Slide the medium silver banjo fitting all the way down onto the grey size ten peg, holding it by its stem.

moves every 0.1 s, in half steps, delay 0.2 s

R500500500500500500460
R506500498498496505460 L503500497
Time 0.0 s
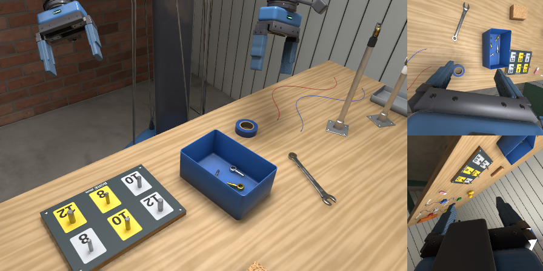C538 R438583408534555424593467518094e428559532 L545586420494590456420469448094e536559520

R514502496496490515460 L508500488497498499500
R526508491490478533460 L517504475494496496500
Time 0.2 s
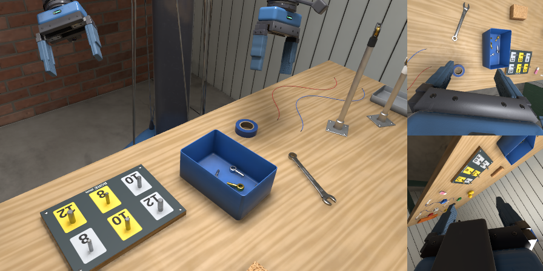C538 R438584408534555424593469519092e428559532 L545586420494590456420469448094e536559520

R541512484485462550460 L529508461493494494500
R553516481482450564460 L538510447491492493500
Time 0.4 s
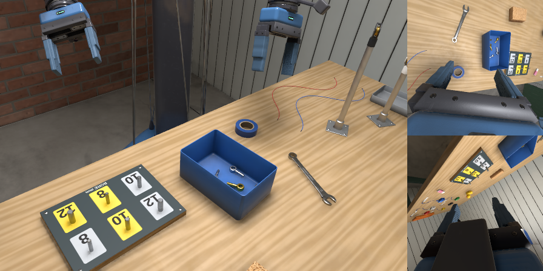C538 R441584407534556424594480527063e428559531 L547586417495589454421469448094e536558519

R561518480479444572462 L545510437491490493500
R565520478480438574500 L546512434488490492500
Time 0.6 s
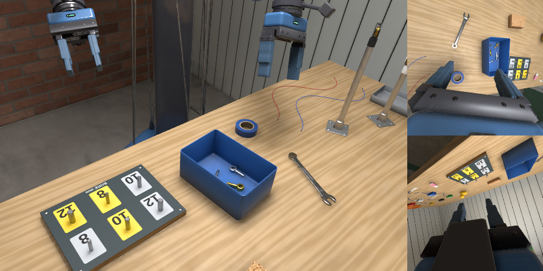C538 R447586405534559427589505545034e427559528 L551588411499587451421469446094e537558515

R566520476479436572500 L546512434488492492500
R565518478478434570500 L546510436488492492500
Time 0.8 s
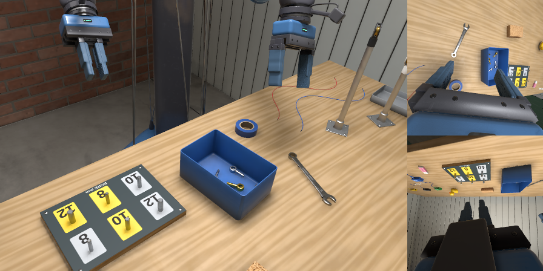C538 R454588403533563429571533562010e427559523 L556589404503585448423469445094e538557511

R564518481478432570500 L546508436486490493500
R565518478478432570500 L542508440486490493500
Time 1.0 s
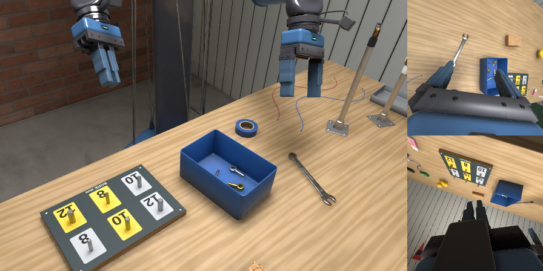C538 R461591400533566432541555573010e428559518 L561590397507583445423469444094e540556506

R565518478479430568500 L540508446488492492500
R565518478480428565500 L530508459491494495500
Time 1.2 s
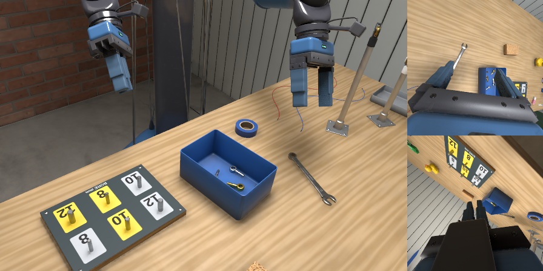C538 R468593398532569435505567574010e430559513 L566591390511580441425468442094e541555502

R565518478480426565500 L519504474494496496500
R566518480480426563500 L510500487
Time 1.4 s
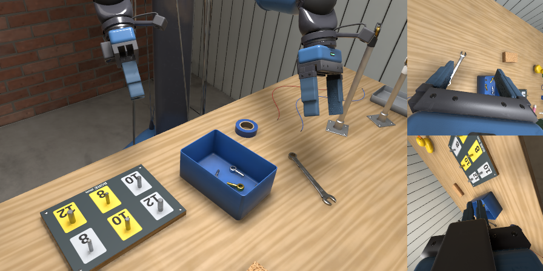C538 R476595395531572438468569565010e432558507 L570592385514578439425468442094e542554499

R564518481481424561500
R563518479481422561500
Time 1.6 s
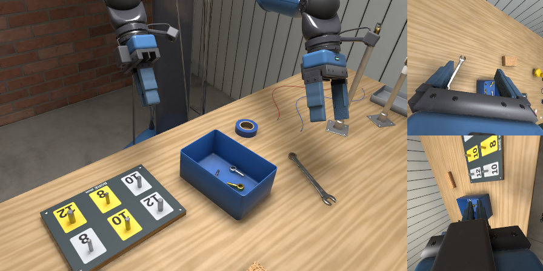C538 R483597393530575441436562546010e435556502 L571593383516577438425468442094e542553498

R563516479482422558500
R565516478481420556500 L500500500
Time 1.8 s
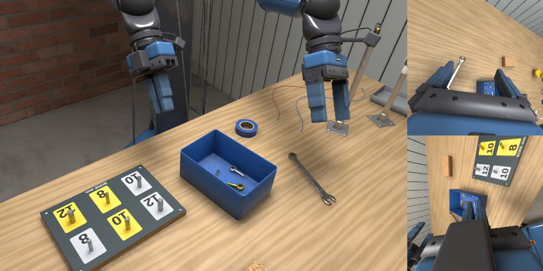C538 R490599391530577444414547519010e439554496 L571592384516577438425468442094e542553498

R565518478483418555500
R561516480483420551500
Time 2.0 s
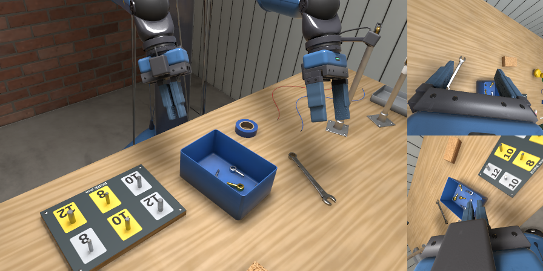C538 R497601388529580447404527488010e444551490 L571592384516577438425468442094e542553498

R556514482485426546500
R542512486489442535500
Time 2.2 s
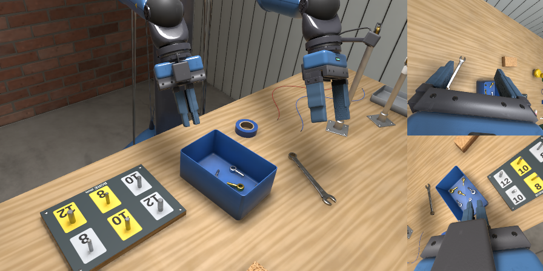C538 R504603386529582451410506458010e449548484 L571593383516577438425468442094e542553498

R529506492492462523500
R514502496496480511500
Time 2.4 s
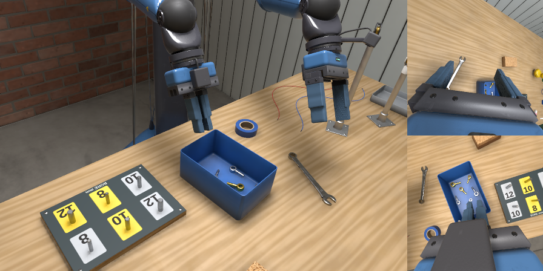C538 R508605384528584453419494441010e451546482 L571593383516577438425468442094e542553498

R504500500
hold
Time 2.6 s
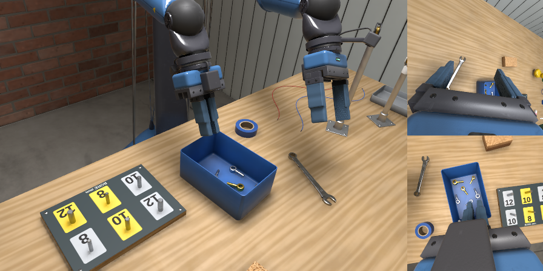C538 R511605384528585455428487432010e454542478 L571593383516577438425468442094e542553497

hold
hold
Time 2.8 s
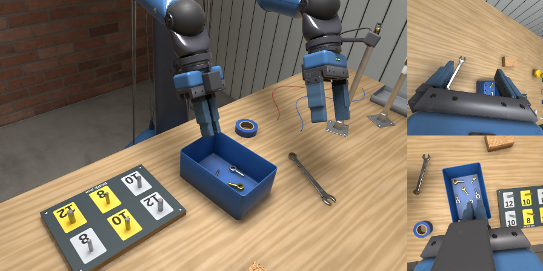C538 R511605384528585455428487431010e454542478 L571593384516577438425468442094e542553498

R500498500
hold
Re500506500 L500498500e500506500
Le499510498
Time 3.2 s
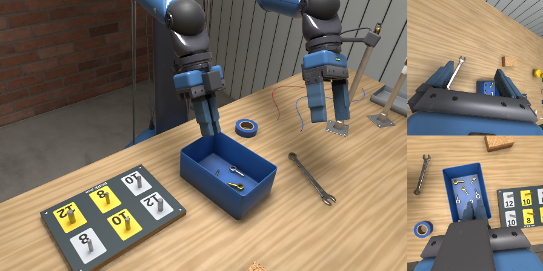C538 R511605384528585455428487432010e454542478 L571593384516577438425468442094e542553498

Re499516503 Le499514498
Re499516503 Le501514497
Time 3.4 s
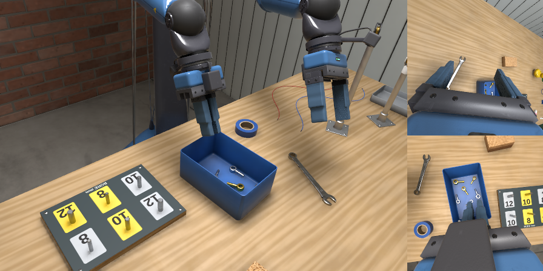C538 R511605384528585455428487432010e454544478 L571593384516577438425468442094e542554497

Re499518503 Le501516497
R500498500e499522503 Le501520497
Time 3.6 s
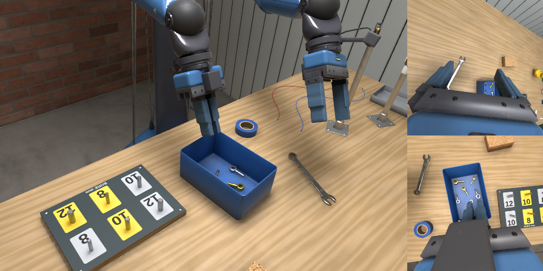C538 R511605384528585455428487432010e454545478 L571592384516577438425468442094e542556497

Re499526503 Le501522497
Re501526502 Le500524496
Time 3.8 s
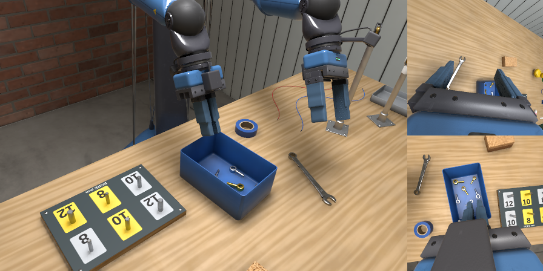C538 R511605384528585455428487432010e454548478 L571593384516577438425468442094e543558497

Re500528500 Le502526495
Re500532500 Le501528493
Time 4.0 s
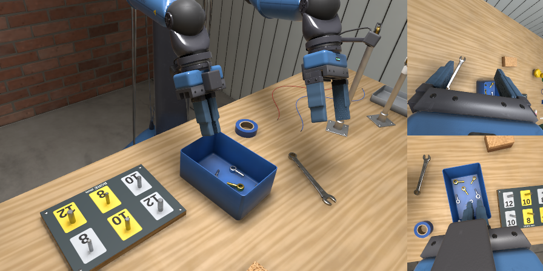C538 R511605384528585455428487432010e454551479 L571592384516577438425468442094e543561497

Re500532500 L500498500e501530493
Re502534499 Le501532493
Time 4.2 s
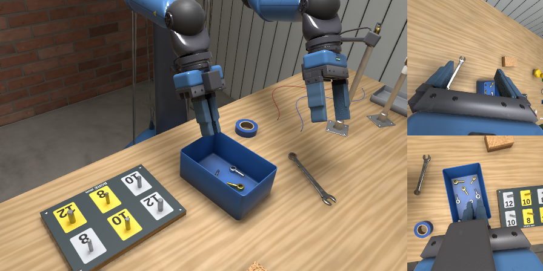C538 R511605384528585455428487432010e454554479 L571592384516577438425468442094e543564496

Re502536499 Le502534490
Re501536497 Le502534490
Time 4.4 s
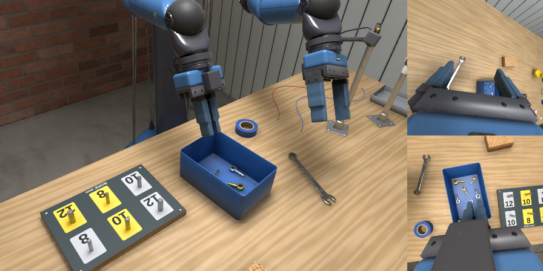C538 R511605384528585455428487432010e454558479 L571592383516577438425468442094e543567495

R500498500e503536497 Le502534488
Re503536497 Le503534488
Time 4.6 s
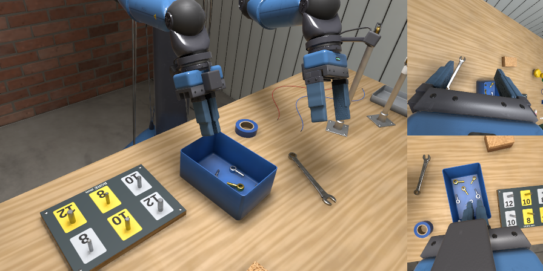C538 R511605384528585455428487432010e454562479 L571592384516577438425468442094e543571494

Re504536494 Le503534486
Re504536494 Le503534486
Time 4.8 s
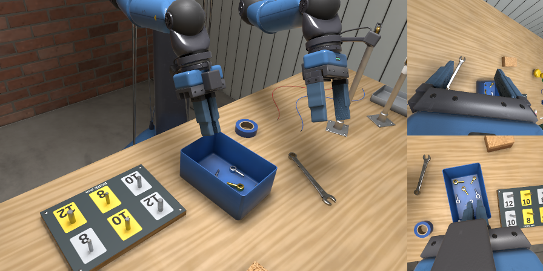C538 R511605384528585455428487432010e454566478 L571592383516577438425468442094e544575493

Re504536494 Le504534485
Re506534493 Le504532483
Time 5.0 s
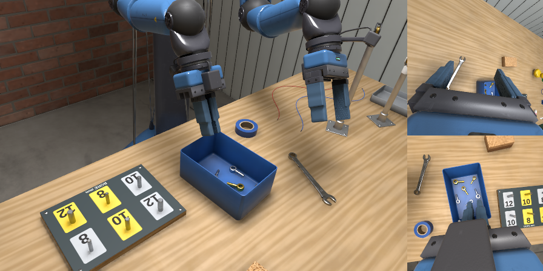C538 R511605384528585455428487432010e454570478 L571592384516577438425468442094e544579491

Re505532491 Le504532483
Re505532491 Le504532483
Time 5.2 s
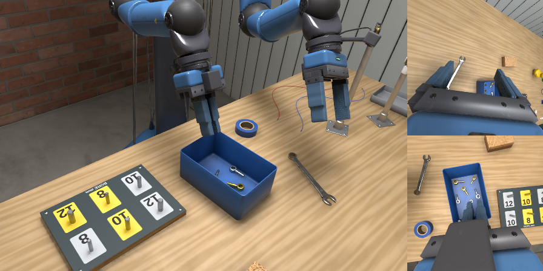C538 R511605384528585455428487432010e455574477 L571592384516577438425468442094e544582490

Re505532491 Le505532482
Re507532491 Le505530481
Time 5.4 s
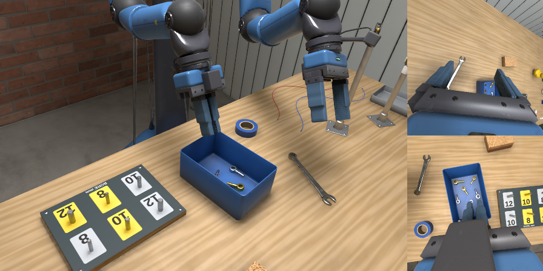C538 R511605384528585455428487432010e455578476 L571592383516577438425468442094e545586488

Re507532491 Le505530481
Re506530489 Le505530481
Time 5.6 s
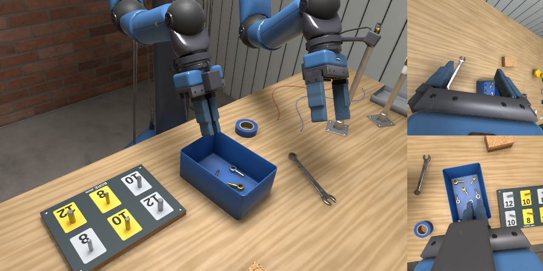C538 R511605384528585455428487432010e456582475 L571592384516577438425468442094e545589486

Re506530489 Le505528481
Re508528488 Le504528479
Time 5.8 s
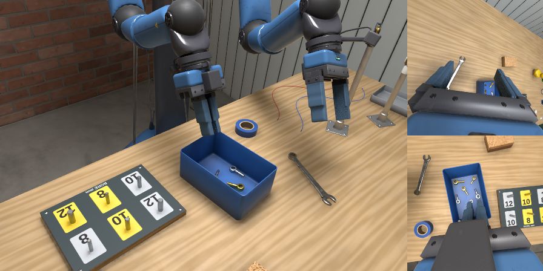C538 R511605384528585455428487432010e457585474 L571592384516577438425468442094e546593484

Re508528488 Le504528479
Re508528488 Le506526478
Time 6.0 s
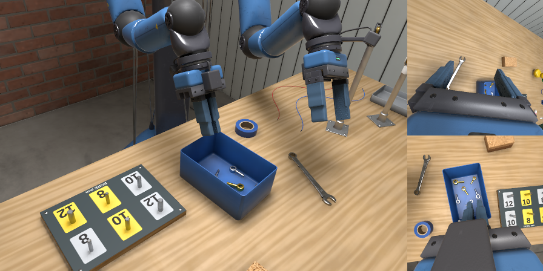C538 R511605384528585455428487432010e457588473 L571592384516577438425468442094e546596482

Re508528488 Le506526478
Re508528488 Le506526478
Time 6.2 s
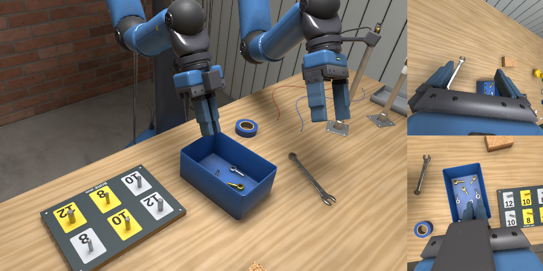C538 R511605384528585455428487432010e458591471 L571592384516577438425468442094e547599479

Re510526487 Le506524478
R500500500e510524487 Le506522478
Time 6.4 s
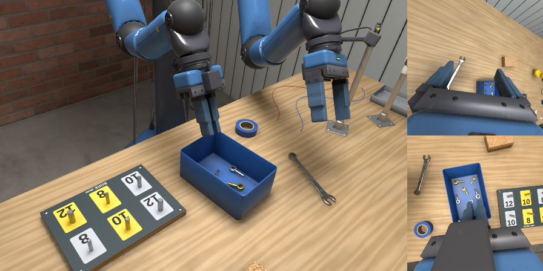C538 R511605384528585455428487432010e459595470 L571592384516577438425468442094e548602477

Re508524488 Le506522478
Re510524487 Le506522478
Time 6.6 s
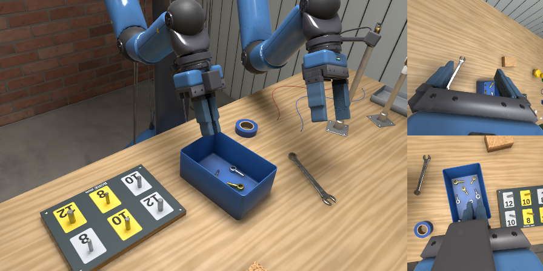C538 R511605384528585455428487432010e460597469 L571592384516577438425468442094e548604475

Re510522487 Le504520479
Re508518488 Le504516483
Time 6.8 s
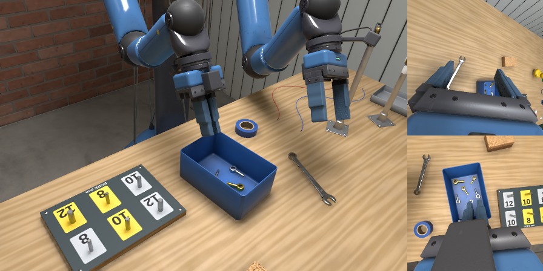C538 R511605384528585455428487432010e461600467 L571592384516577438425468442094e549606472

Re507514491 L500500500e503514486
Re506512493 Le503512488
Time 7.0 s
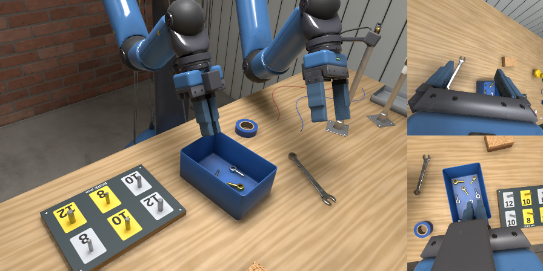C538 R511605384528585455428487432010e461601466 L571592384516577438425468442094e549608471

Re504512494 Le502510490
R500500500e504510494 Le502508490
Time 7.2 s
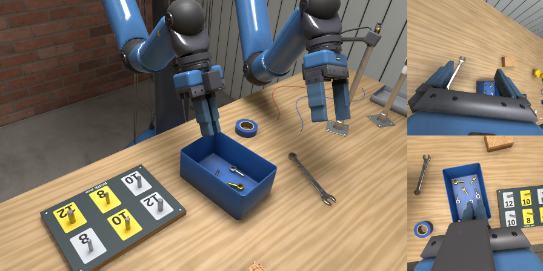C538 R511605384528585455428487432010e462604465 L571592383516577438425468442094e550610469

Re504508494
L498502501
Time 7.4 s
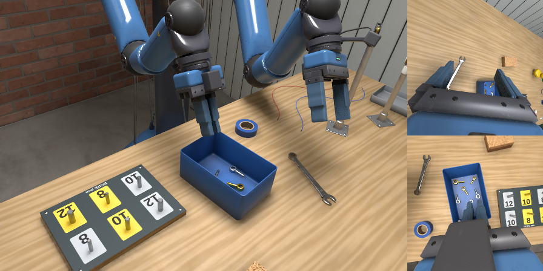C538 R511605384528585455428487432010e462604464 L571592383516577438425468442094e550610468

Re501506497 Le500506496
hold
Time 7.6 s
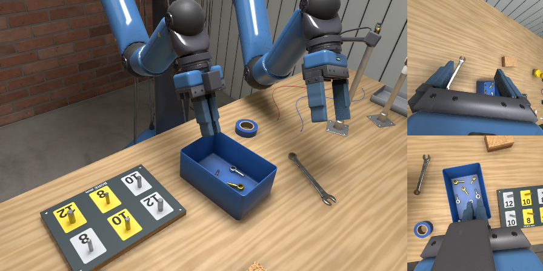C538 R511605384528585455428487432010e463605464 L571592383516577438425468442094e550611467

hold
hold
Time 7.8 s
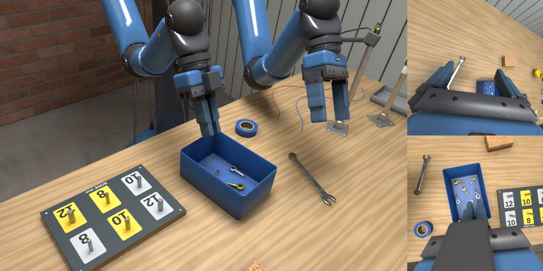C538 R511605384528585455428487432010e463606463 L571593384516577438425468442094e550612466

hold
R512516503510498498500
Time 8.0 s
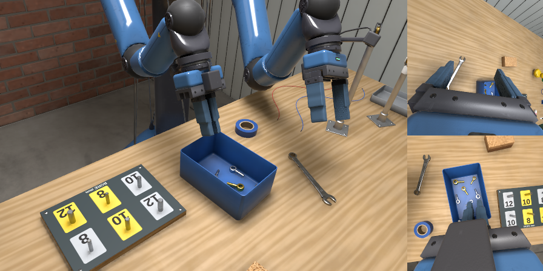C538 R511605384528585455428487432010e463606463 L571592383516577438425468442094e550611466

R528536503523496492500
R548564505539492485500
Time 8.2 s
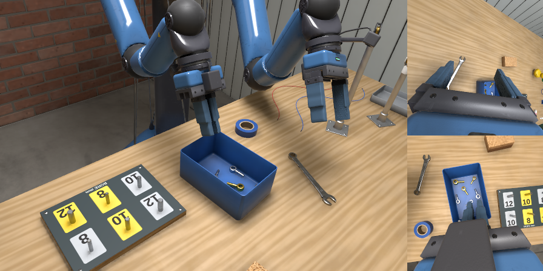C538 R512607384529586457428490431010e463605463 L571592384516577438425468442094e550611466

R562586508552490480500
R559588509548490481500
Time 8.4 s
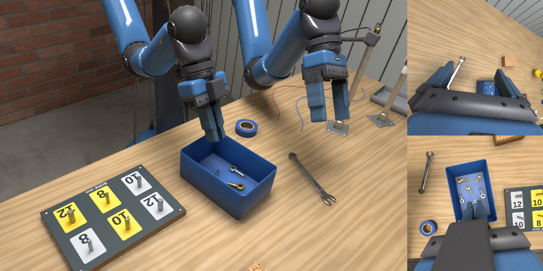C538 R517613384534589471430503428010e463603460 L571592384516577438425468442094e550611466

R543580510537492486500
R523556508520496491500
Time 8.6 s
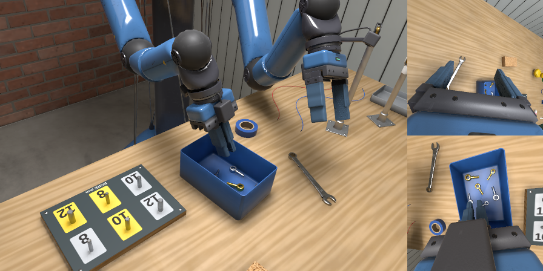C538 R524623385541591490434522428010e464598457 L571593383516577438425468442094e550611466

R509530505 L501498502
R502518504
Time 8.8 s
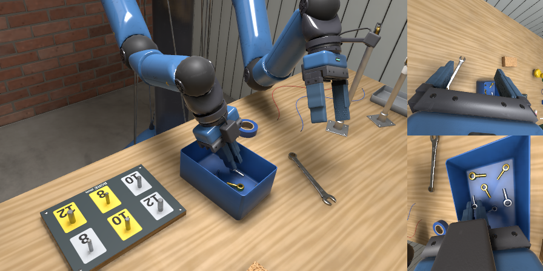C538 R527630386544590499436530430010e464596455 L571593383516577438425468442094e550611466

R499516503
R500512500
